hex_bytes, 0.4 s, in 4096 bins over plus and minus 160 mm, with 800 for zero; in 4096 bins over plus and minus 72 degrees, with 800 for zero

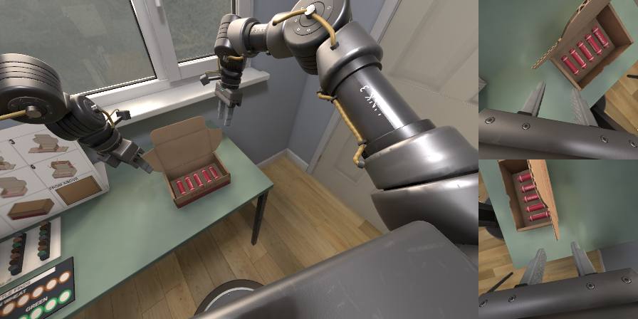R -57 381 549, -20 97 -17, -52 4 85, 44. L -295 405 337, 17 97 19, 91 -8 -40, 44. Base. Camera 1386, 0 74 67, 100 0 0

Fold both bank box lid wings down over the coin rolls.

80080080080080080099E8C55866F37427D7AED98E800800800
